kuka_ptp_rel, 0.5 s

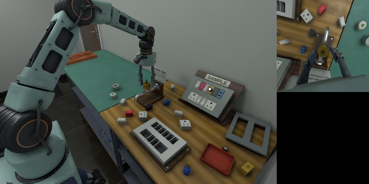R joints -28 43 -17 75 13 64 160, 597 175 131, 0 -1 -100, -50 87 -1, 58. Torso joints 335. Base. Camera 130 -399 560, 48 68 -55, 80 -60 -4

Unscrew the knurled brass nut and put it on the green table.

PTP_REL {A1 0.08, A2 0.11, A3 0.00, A4 -0.16, A5 0.11, A6 0.08, A7 0.25}
GRIP(33.3)
